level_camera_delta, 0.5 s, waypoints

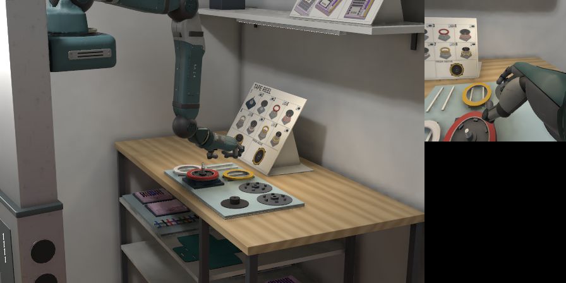R 45 568 2045, 7 75 65, 100 -7 -2, 31, tips 16 15 110, 16 78 110, 7 43 75. Camera 675, 0 24 97, 100 0 0

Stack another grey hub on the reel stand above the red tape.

R580512473483506507487t500509496i501490498m500500500
